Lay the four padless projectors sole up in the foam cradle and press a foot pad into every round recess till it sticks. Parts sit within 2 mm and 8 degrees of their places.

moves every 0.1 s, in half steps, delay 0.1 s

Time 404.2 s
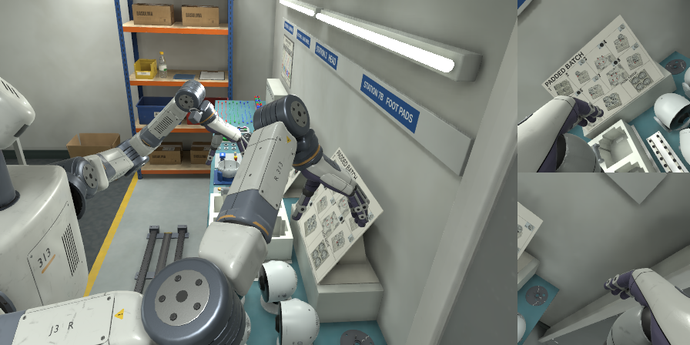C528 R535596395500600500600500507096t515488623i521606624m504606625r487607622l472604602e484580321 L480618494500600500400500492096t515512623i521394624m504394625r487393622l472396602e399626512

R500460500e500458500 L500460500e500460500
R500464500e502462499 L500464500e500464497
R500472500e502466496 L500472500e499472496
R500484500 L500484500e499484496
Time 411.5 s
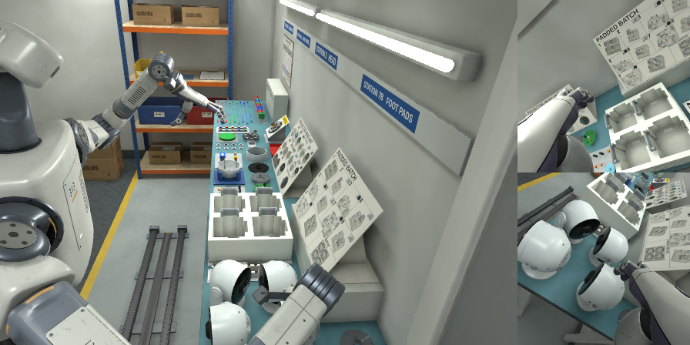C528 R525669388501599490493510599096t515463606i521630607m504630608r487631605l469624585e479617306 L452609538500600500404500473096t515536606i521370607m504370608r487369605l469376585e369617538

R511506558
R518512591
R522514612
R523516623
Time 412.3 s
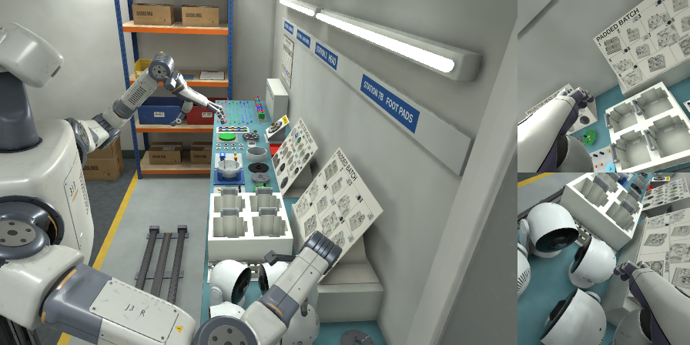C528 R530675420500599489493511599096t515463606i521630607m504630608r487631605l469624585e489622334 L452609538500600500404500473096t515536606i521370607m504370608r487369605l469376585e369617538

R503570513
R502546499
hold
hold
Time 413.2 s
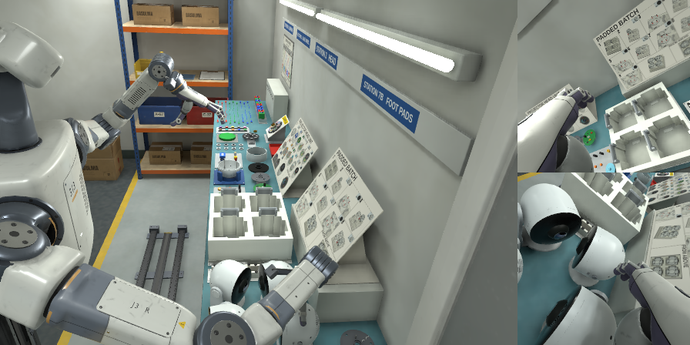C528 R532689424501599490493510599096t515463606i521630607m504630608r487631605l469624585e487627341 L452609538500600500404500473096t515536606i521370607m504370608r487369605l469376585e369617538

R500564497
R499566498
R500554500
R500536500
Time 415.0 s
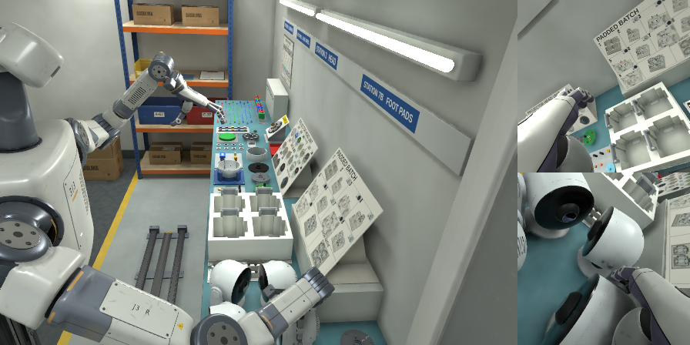C528 R532704424501599489493511599096t516478617i521617617m504617618r487616617l472611597e484634346 L451609538500600500404500473096t515536606i521370607m504370608r487369605l469376585e369617538

R500504497t499523507i499480508m500486505r501494502l500495504
Ri499480507r500495502
hold
Rt498525506i500481506
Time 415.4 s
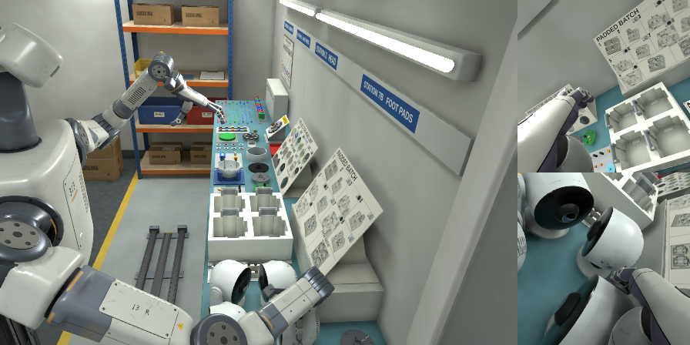C528 R532704424501599490493510599096t516478618i521615618m504615620r487614617l472607600e484634346 L451609538500600500404500473096t515536606i521370607m504370608r487369605l469376585e369617538

R500504497m501489503
R502492496
R500476497
R502450499e513472481
R500424503
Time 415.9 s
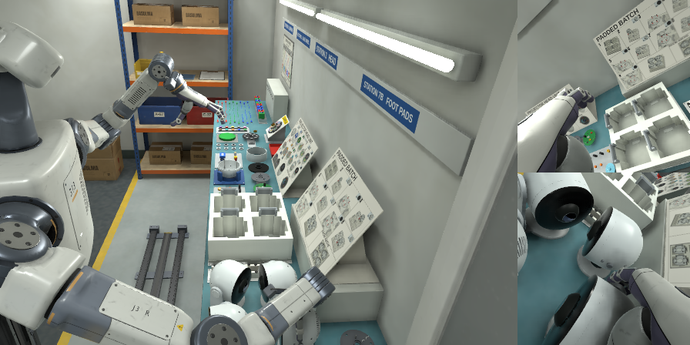C528 R532703423501599489494511599096t515478618i521615619m504615621r487614617l472607601e485633345 L452609538500600500404500473096t515536606i521370607m504370608r487369605l469376585e369617538

R501400502
R498386501
R498376501t498524506i500483505r500496502
R498380501e519446482
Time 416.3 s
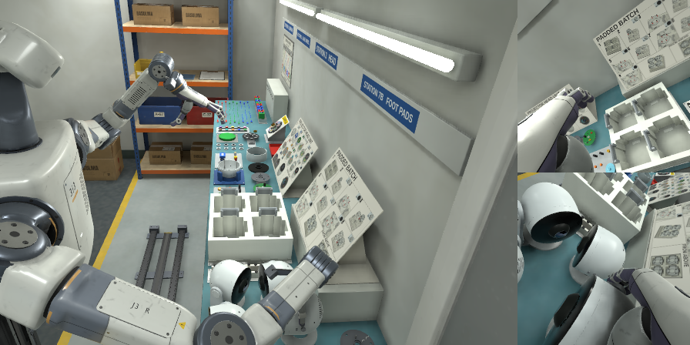C528 R532686424501599489493511599096t515478618i521614619m505615621r488614617l472607601e488626340 L452609538500600500404500473096t515536606i521370607m504370608r487369605l469376585e369617538

R500398500e515452487
R500424500r500494502e511466494
R500458500e506480498
hold
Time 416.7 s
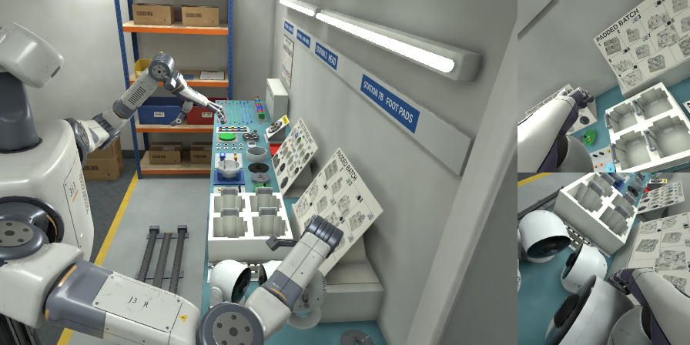C528 R532667424501599489493511599096t515478618i521614619m505615621r488614618l472607601e491617338 L452609538500600500404500473096t515536606i521370607m504370608r487369605l469376585e369617538

hold
R500500500
hold
R501502494499500496500t498523506i501484505m499488502 L501498494t500493507i500512510m500512510r500513510l502510510
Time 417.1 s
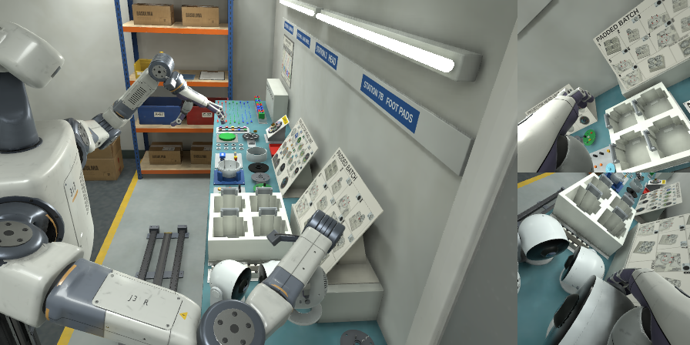C528 R532665424501599489493511599096t515478618i521614619m505615621r488613618l472607601e491616338 L452609538500600500404500473096t515536606i521370607m504370608r487369605l469376585e369617538

R503510482496500485500 L506494485500504500500t500488510
R508520462493498472500 L510490471500506500500i500512509m500511509r500511509l502505505
R509530448491496461500 L515486459500510500500t500493505r500504503l500501500
R507532440492492452500 L519482448500510497500t500499501i500504502m500501500
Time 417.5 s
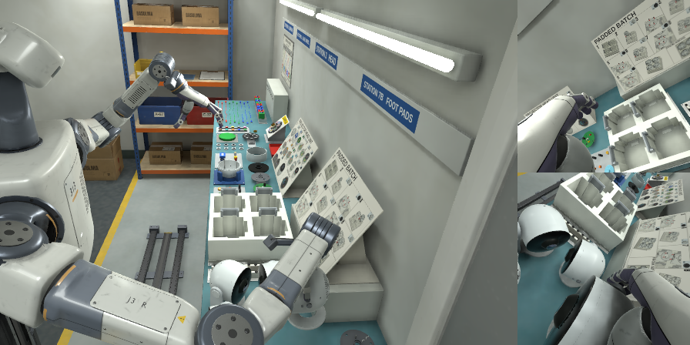C528 R532666422506599487494513599096t515477618i521614619m504615621r488613618l472607601e491616334 L452608536500600500403500474096t515528614i521380616m504380617r487380613l472387596e369615539

R502528439493490451500 L523478443500512497500t500506496i500501500m500501500
R494522443492486449500 L524478438499514498500t500502498
R487516449493482451500 L523478440499514498500t500499500i500499500
R481510458493480451500 L523480443499512498500i500499500
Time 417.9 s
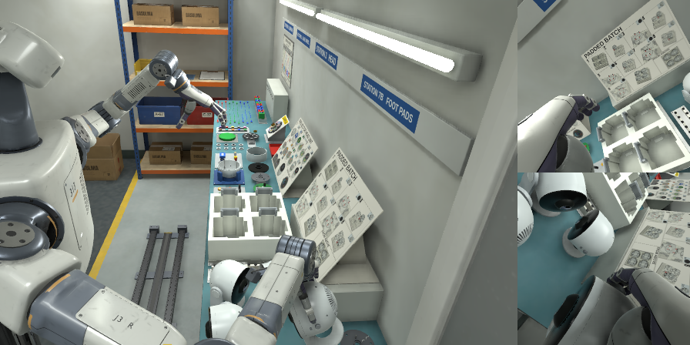C528 R535672410537592483494520598096t515478618i521614619m504615621r488613618l472607601e486618320 L457605526501600500402501481096t515527614i521385618m504382618r487382615l472389597e370605541

R478506467495478453500 L524480441499512498500t500496502
R477500475493476454500 L527480439499514498500t500489505i500507503m500504502
R476494481493474454500 L527480439499514498500t500500501i501500500m500500501
R474488488495474453500 L524478438500514497500t500502500i500499499m500499500e577506493
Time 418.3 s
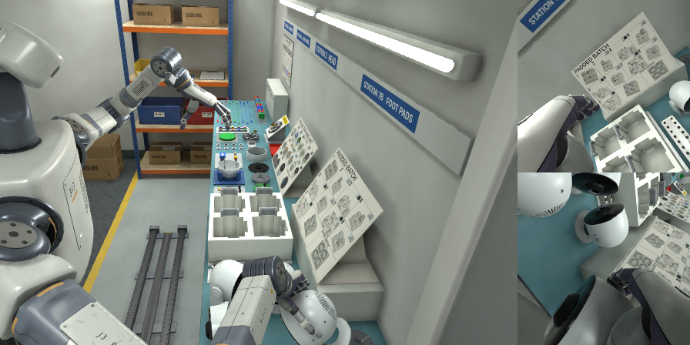C528 R532673402568572488488528595096t516478618i521614619m504615621r488613618l472607601e480620309 L462600513502600500400502491096t515521617i521385618m504384619r487382615l472389597e380604542

R474484493496474454500t496522506r501494502 L523478440500512497500e563492495
R477478501495476453500 L523478440499512498500e556482496
R484474506493478451500 L524478438499514498500e555476494
R487472513493480451500 L526480440499514498500e559482490
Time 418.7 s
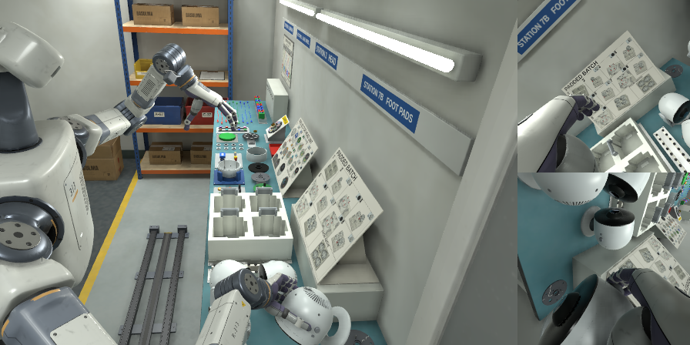C528 R528670401588547499482536592096t516477618i522613619m505614621r488612618l472607601e474622302 L467596502503600500400503499096t515523617i521384617m504383619r487382615l472389597e393604541

R494468515493482451500 L526480440499514498500e552476491
R498462520495484450500 L524480441499514498500e552476488
R502458524497486449500 L523478440499512498500e557478484
R500456528497486449500 L523480440499512498500e563486479
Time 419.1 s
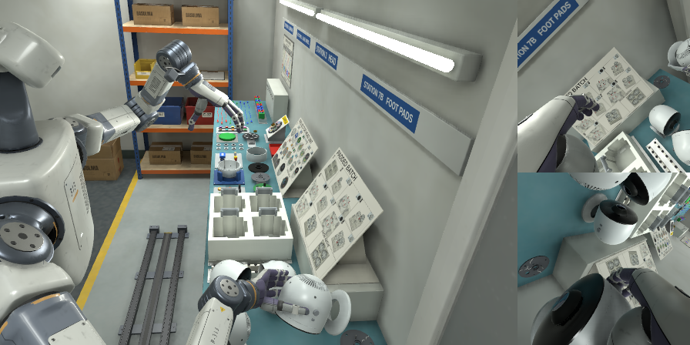C528 R528663404598517509484545588096t516478618i523614619m504614621r488609620l472607601e471626301 L472592490503600499400504509096t515523617i521384617m504383619r487382615l472389597e404599539

R503452532498488447500i499482506m499488503r500500501 L524478438499512498500e554474481
R504450533500492446500 L526480440500514497500e549472481
R504448536502494446500 L524478438500514497500e549470478
R499446537504494448500i498481506r501497501 L523480440499514498500
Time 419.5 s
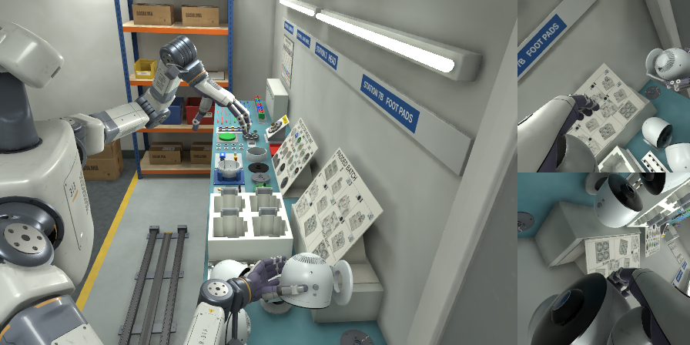C528 R528653410597484517494550586096t515478618i523615619m504614621r488608621l472607601e469632303 L476588478504600498402504517096t515523617i521384617m504383619r487382615l472389597e415595535

R496442537505494447500t497521505r500496501 L524478441499514498500
R492444538507494445500e495530532 L524480441499514498500
R489442540508494447500r500502500e499528537 L526478440500512497500
R485442541511496447500e505524540 L524480438500512497500
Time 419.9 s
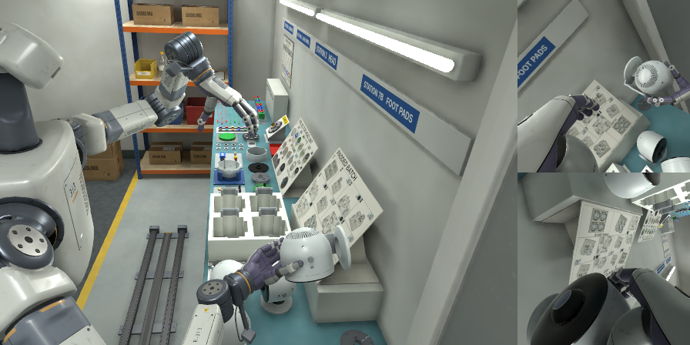C528 R527641418585451519508547588096t515478618i522615619m504614622r488606621l472607601e468639309 L481584467505600498404505526096t515523617i521384617m504383619r487382615l472389597e425591530

R477444542512496449500 L524478438500512497500
R471444540515494449500t496520505m500488502r500498500 L523480440499514498500
R465444539516492448500 L523478440499514498500
R459446539518492449500 L523480440499514498500
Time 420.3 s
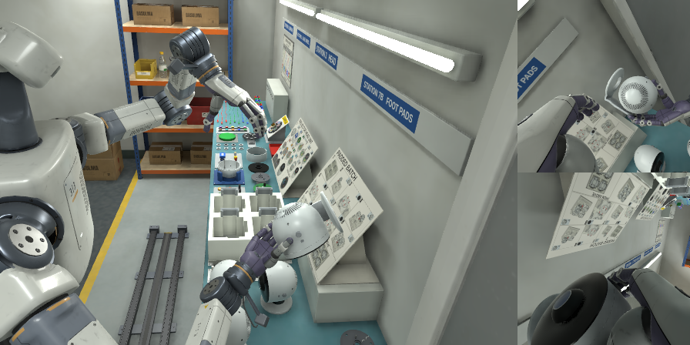C528 R524631424567428516518537591096t515478618i522615619m504615622r488608621l472607601e469644317 L486581457506600498406506533096t515523617i521384617m504383619r487382615l472389597e435587523

R454450538518492449500 L526480440500512497500
R448454538519492451500t497519505r501500500 L523480443500512497500
R442458537522490451500 L521480447499512498500
R440464534522488454500 L516484456499510498500
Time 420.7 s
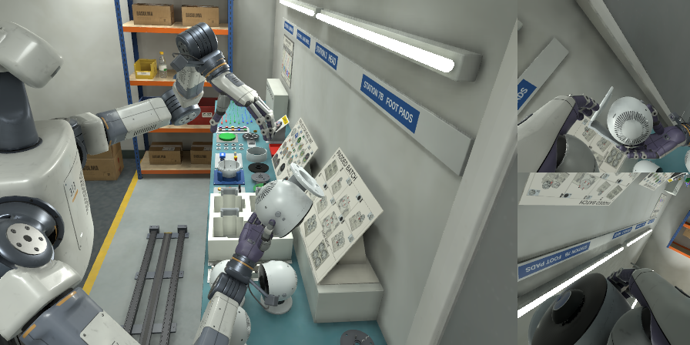C528 R515620431539408509523519595096t515478618i522615619m504615622r487606621l472607601e473645327 L490577445506600497409507541096t515523617i521384617m504383619r487382615l472389597e443584514

R439466532522488454500 L512488467
R445474527518488459500t498518505i498481506r501499501e520488553 L508494481500504500500
R455478521516492469500e518488544
R472486513509494480500
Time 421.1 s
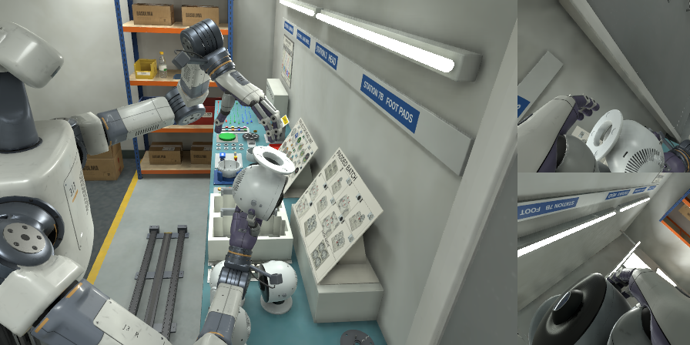C528 R501613438507400496517497598096t514478618i522615619m504614622r488607621l472607601e476644338 L494574437507600496412508547096t515523617i521384617m504383619r487382615l472389597e447581509

R487492506t498518505r501498501
L499498498
hold
Rt499517504i497482505r501497500
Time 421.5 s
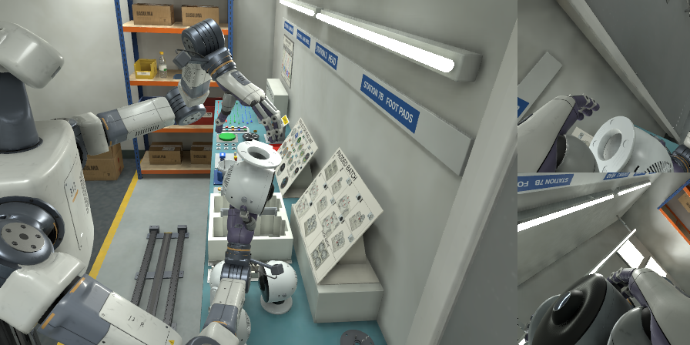C528 R497612439498400492514492599096t514478618i522615619m504614622r488606622l472607601e478643341 L494574437506600496412508547096t515523617i521384617m504383619r487382615l472389597e447581509

B500501501
B502509506
B505524516
B508539526
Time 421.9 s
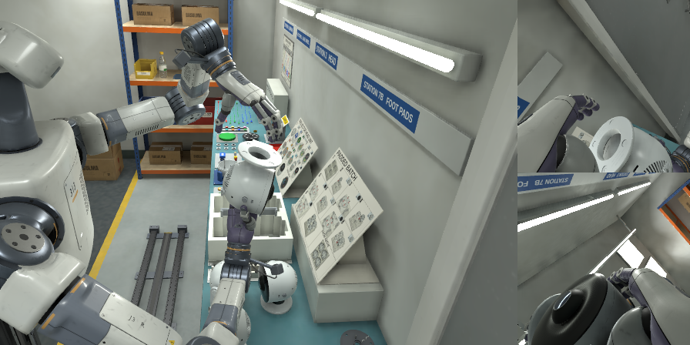C528 R497611440498400492514491599096t515478618i521615619m504614622r487606622l472607601e478643343 L494574437506600496412507547096t515523617i521384617m504383619r487382615l472389597e447581510

B510547531
B510542528
Rm500489501r502498501 B507529519
B503512508
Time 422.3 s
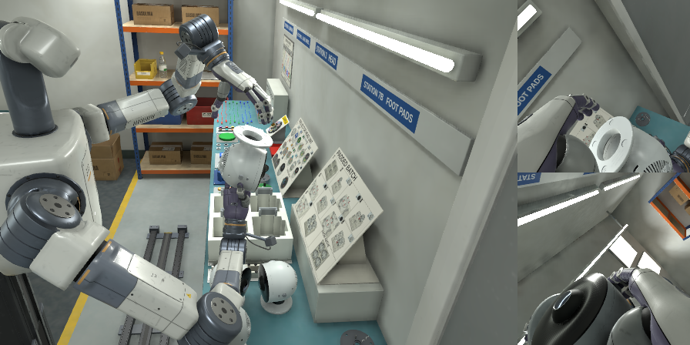C528 R491612470499400492506492600096t515478618i521615619m504614622r487606622l472607601e481643369 L488574467507600496408508539096t515523617i521384617m504383619r487382615l472389597e436581533

hold
hold
Rr502496501
hold
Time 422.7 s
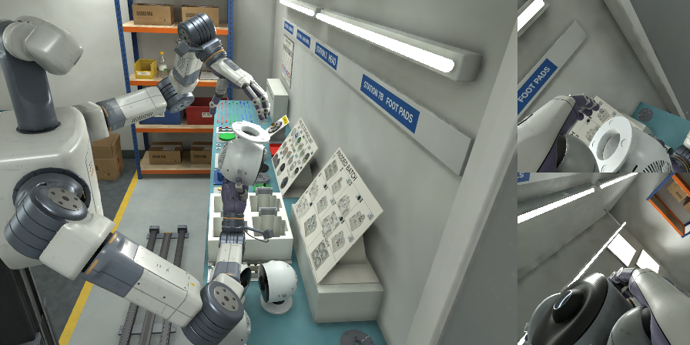C528 R491611471499400491504491599096t515478618i521615619m504614621r487606622l472607601e481643373 L488574468507600497408507538096t515523617i521384617m504383619r487382615l472389597e434581537

hold
hold
hold
hold
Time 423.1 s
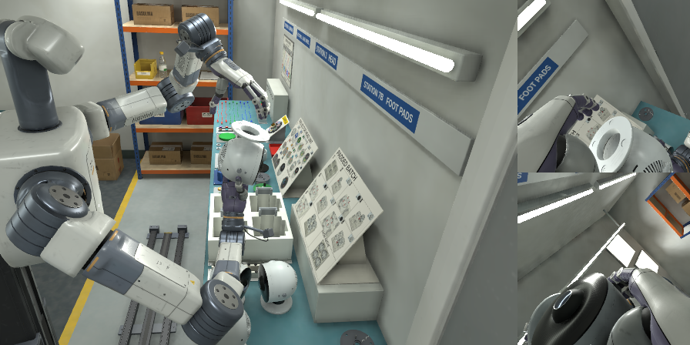C528 R490612474499400492504492600096t515478618i521615619m503614621r487606622l472607601e481643373 L487574471507600496408508538096t515523617i521384617m504383619r487382615l472389597e434581537

Rt496517505m501490502r502497501
hold
hold
R498498501499500496500
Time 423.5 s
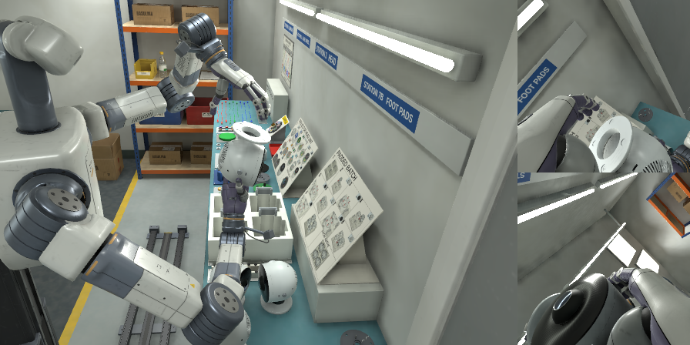C528 R491612472499400492504492600096t514477618i521614619m504614621r488605622l472607601e481643373 L488574469507600497408507538096t515523617i521384617m504383619r487382615l472389597e434581537

R502498496500500490500
R503500495500502484500
R503500497500502482500t499518505i498484505r501497501
R503500500499502480500
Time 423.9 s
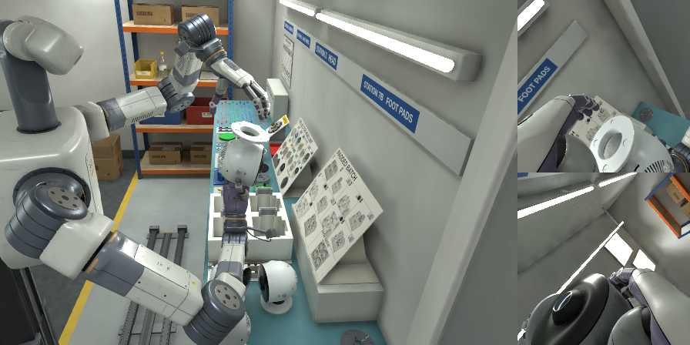C528 R491612472494401492504492600096t513477618i521614619m504614621r488605622l472607601e482642373 L488574469507600497408508538096t515523617i521384617m504383619r487382615l472389597e434581537

R503500500499502480500
R502500499499502480500
R502500496500502482500
R502498496500502482500
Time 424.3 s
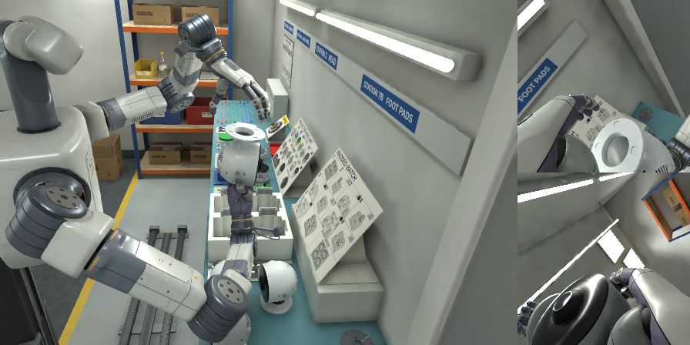C528 R491612472481402493504492600096t514477618i521614619m504614621r488605623l472607601e484639374 L488574470507600497408508538096t515523617i521384617m504383619r487382615l472389597e434581537

R503500497500502484500t500517504m499491501
R502498499498502488500
hold
hold
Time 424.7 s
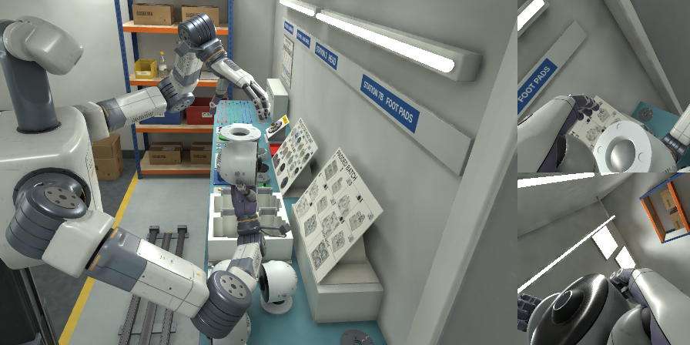C528 R491612472470405493505491600096t515478618i520615619m503614621r487605623l472607601e485637375 L488574469507600497408508538096t515523617i521384617m504383619r487382615l472389597e434581537

hold
hold
L499504498
Rt497517505i499482506 L500520497
L500538497498500501500
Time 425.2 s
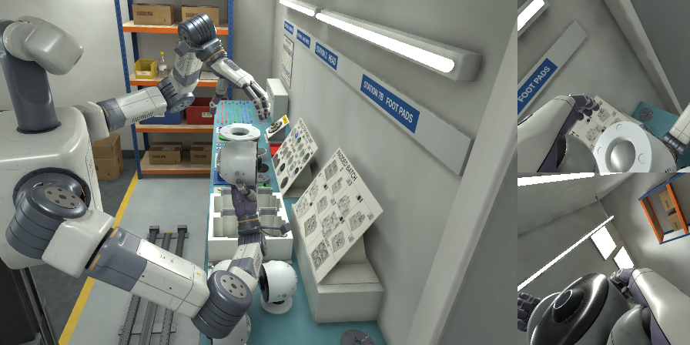C528 R491612472470405494505492600096t516478618i520615619m503614621r487605623l472607601e486637375 L488574469507600497408508538096t515523617i521384617m504383619r487382615l472389597e434581537

L502550499
L502554499500502503500
L502548499
L500538497
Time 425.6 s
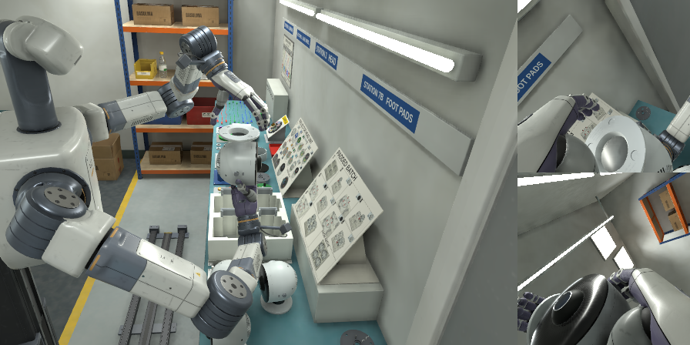C528 R491612472470405494505492600096t514477618i520614619m503614621r487605623l472607601e486637375 L488582469506600496408507538096t515523617i521384617m504383619r487382615l472389597e433587538

L500522497
hold
hold
L500500500
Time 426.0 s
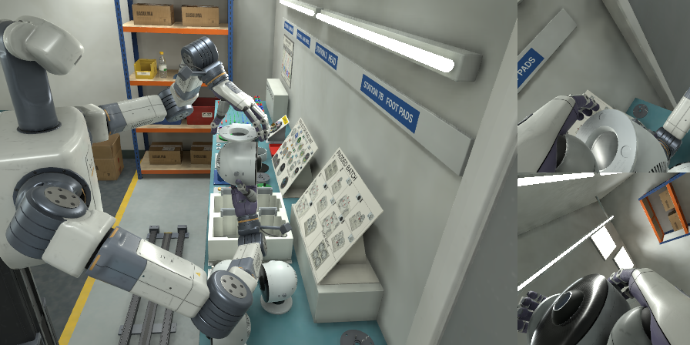C528 R491612472470405494505492600096t514477618i520614619m503614621r487605623l472607601e486637375 L488587469505600496408506539096t515523617i521384617m504383619r487382615l472389597e433590539

hold
Lt491498500i501505503m500507504r500511504
Lt492488505r500513504
Lt494488505i500505503m500508504r500513504
Lt500487505i500505503m500509503r500511503
Lt502487503i500505503m500508503
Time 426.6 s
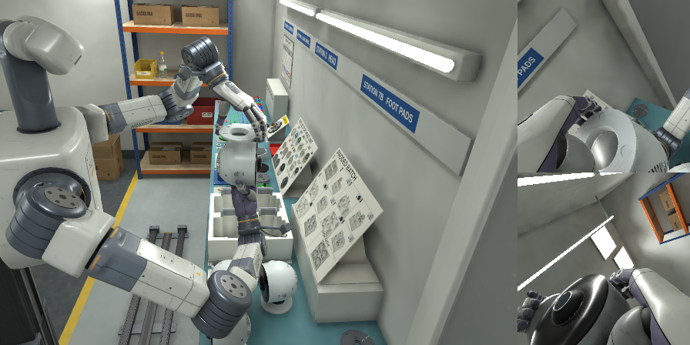C528 R491612472470405494505492600096t514477618i520614619m503614621r487605623l472607601e486637375 L488587469505600496408506539096t507514621i522389621m504391623r487396619l472389597e433591539

Li500506503m500508502r500509503
Li499507503m500510502r500510502
R500498500500500500500 Li499509503m500512501
Rt499518505i500484505r501498500 Lt500491502m500513501
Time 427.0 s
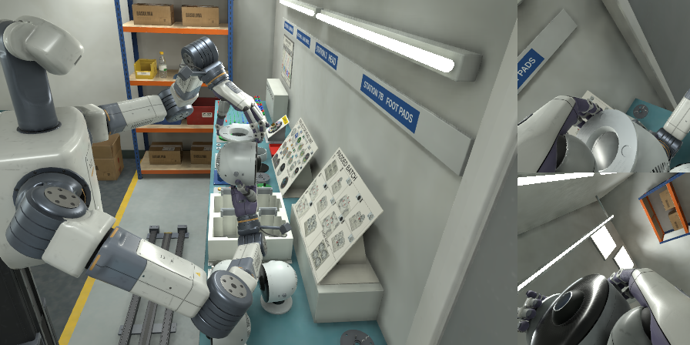C528 R491613472470405493505491600096t514477618i520614619m503614621r487605623l472607601e486637375 L488587469506600496408507539096t509511622i521392623m504395625r487400621l472389597e433591539

Lt500489502i500506502m500513501r501506501
Lm500513501
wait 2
R500500500t503509503i500492503m500495501r501499500
Rt500499500i500500501m500499500r500500501
Rt500498498i500502498m500502498r500502499l500502498
Rt498496497i500503497m500504497r500504498l500504497
R502498499t503492493i500508493m500506494r501518489l500512490
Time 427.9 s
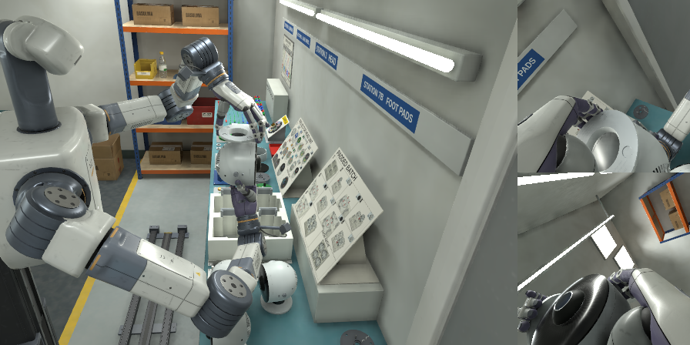C528 R490613472470405493504491600096t513476617i520616619m503615620r486606622l472607601e485637375 L488587469506600496408507539096t509511622i522393623m504397625r487400621l472388597e433591539

Rt499486486i500511490m501516487r501527479l498517485
Rt501490490i501512489m501511491r502526478 L500498500500498500500
Rt500496495i501507494m501508494r501511490 L500496500
Rr500501500l499504495
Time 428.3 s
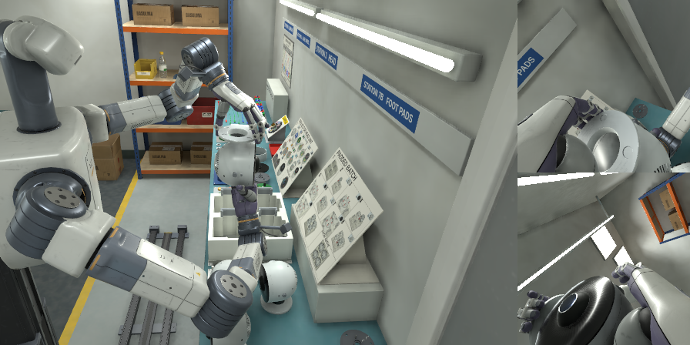C528 R491612472470405493505491600096t514464606i520627609m503629609r487631604l471621588e486637375 L488588469505600496408507539096t510512622i522394624m504398626r487401622l472388597e433591539

Ri500500501r500496504l499503496
hold
Rt500500501
hold
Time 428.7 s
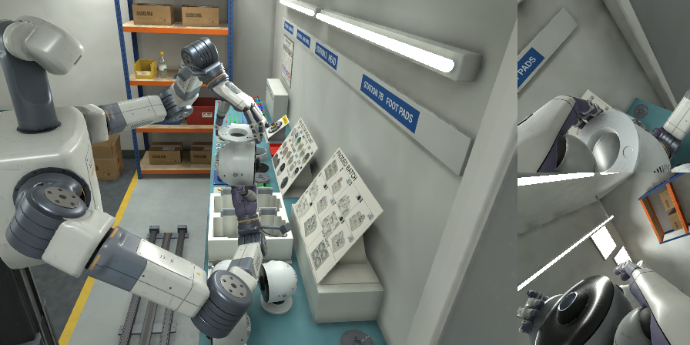C528 R491612472470405493505492600096t515463605i521630607m504630608r488631604l470623585e486637375 L488588469506600496408507538096t510512622i522394624m504398626r487401622l472388597e433591539

hold
R500510500 L499490498
R500526500 L499474498
R498540501 L498450501
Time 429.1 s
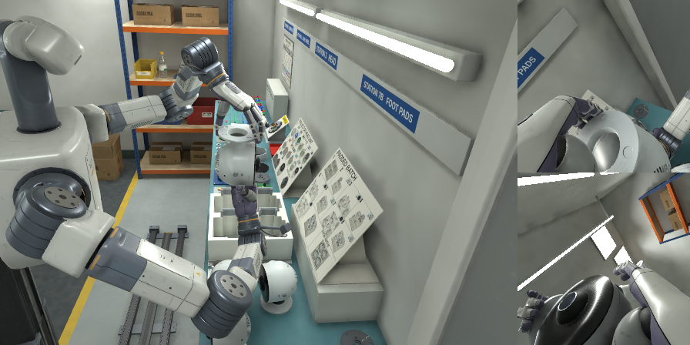C528 R491613472470405493505491600096t515463606i521630607m504630608r488631604l470623585e485637375 L488588469506600496408507538096t510512622i522394624m504398626r487401622l472388597e433591539

R499546498 L500428503
R499534498 L506426523
R499520498 L514442558500498500500
L522464596
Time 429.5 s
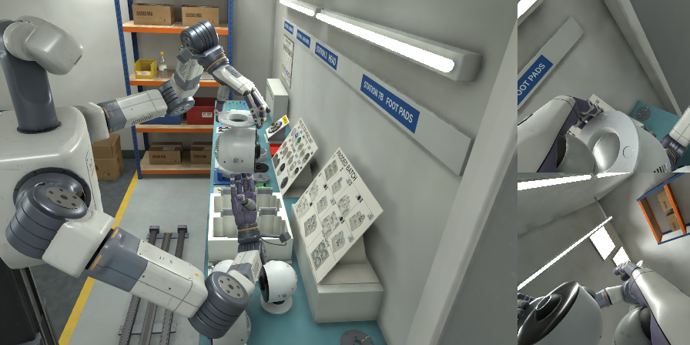C528 R491621472470405493505492600096t515463606i521630607m504630608r488631604l470624585e483640377 L489576470506600496408507539096t510512622i522394624m504398626r487401622l472388596e434583537

L525484619500496500500
L527498628502496499500
L529504626502496499500
L529512621502496499500
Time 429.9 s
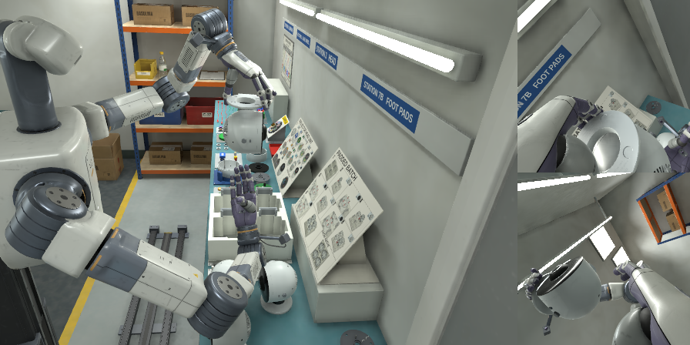C528 R491621472470405493505492600096t515463606i521630607m504630608r488631604l470624585e483640377 L493572490506600496407507536096t510512622i522394624m504398626r487401622l472387596e428584543

L528524616
L526544611502496499500
L525562606
L522576596e463540525
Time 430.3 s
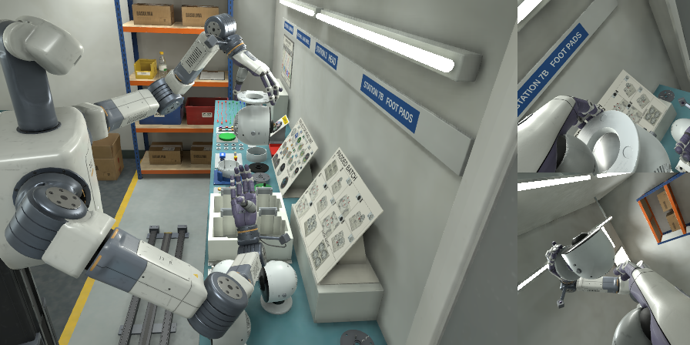C528 R491621472470405493505492600096t515463606i521630607m504630608r488631604l470624585e483640377 L498575510506600496407507535096t510512622i522394624m504398626r487401622l472387596e422588549

L520588587501498502500e464542522
L518594578
L517596574502496499500
L517596574
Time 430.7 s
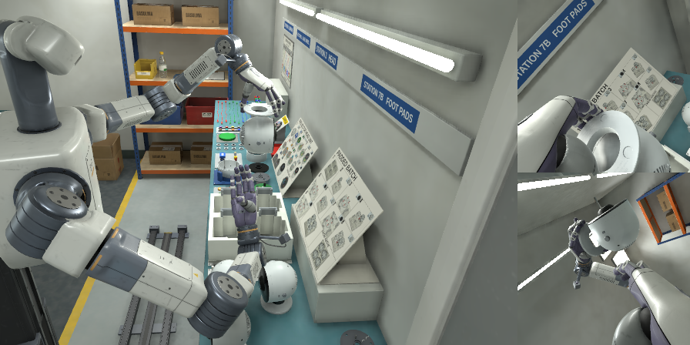C528 R491621472470405493505492600096t515463606i521630607m504630608r488631604l470624585e483640377 L503593530505600497406506533096t510512622i522394624m504398626r487401622l472387596e415596553

L515596575
L517598577500498500500
L518598576
L518598576501496502500
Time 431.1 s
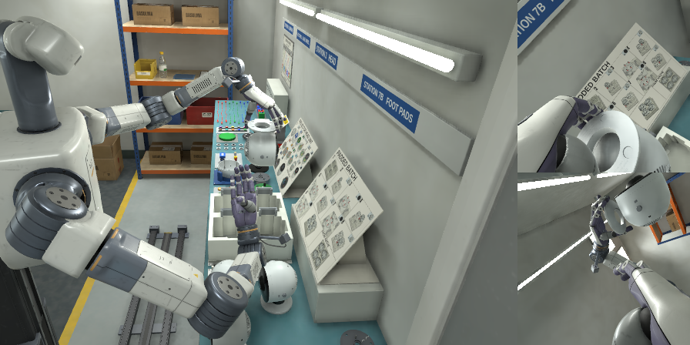C528 R491621472470405493505492600096t515463606i521630607m504630608r488631604l470624584e483640377 L506610543506600497406507532096t510512622i522394624m504398626r487401622l472387596e410605554

L517598574
L516598573502498499500
L516598570502498499500
L514596561
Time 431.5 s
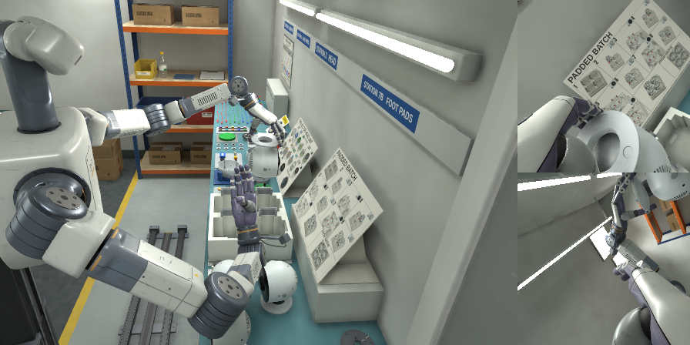C528 R491621472470405493505492600096t515463606i521630607m504630608r488631604l470624584e483640377 L510631559506600497405506530096t510512622i522394624m504398626r487401622l472387596e410611553

L510592544502498499500e508522488
L506588526e504524489
L503584513e501526489
L501574504e501528489
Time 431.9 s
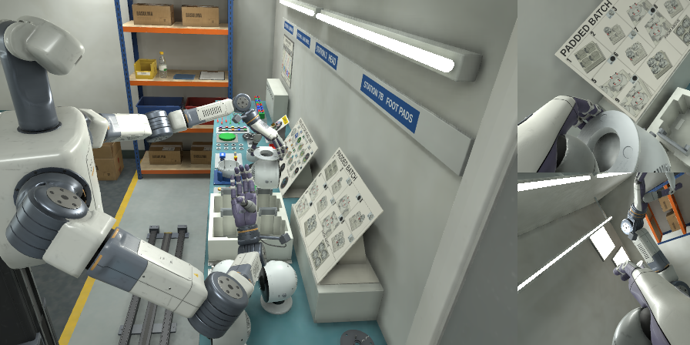C528 R491621472470405493505492600096t515463606i521630607m504630608r488631604l470624584e483640377 L512648569506600497405507529096t510512622i522394624m504398626r487401622l472387596e412616550

L500562500e501524492
L500542500
R500498500 L499520498
L499504498
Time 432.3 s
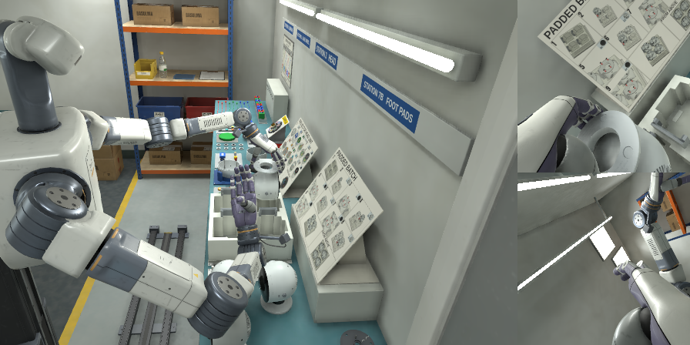C528 R491621472470405493505492600096t515463606i521630607m504630608r488631604l470624584e483640377 L512663570506600497405507529096t510512622i522394624m504398626r487401622l472387596e413621548

hold
hold
hold
L505506496
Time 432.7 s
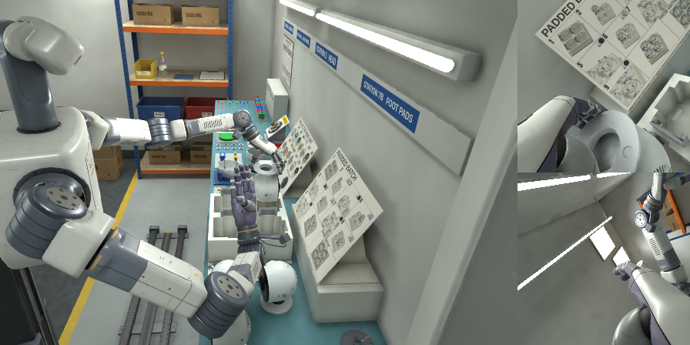C528 R491621472470405493505492600096t515463606i521630607m504630608r488631604l470624584e483640377 L512664570506600498405507529096t510512622i522394624m504398626r487401622l472387596e413621548

L508518494500502500500
L508526494
L503530497
L500534500
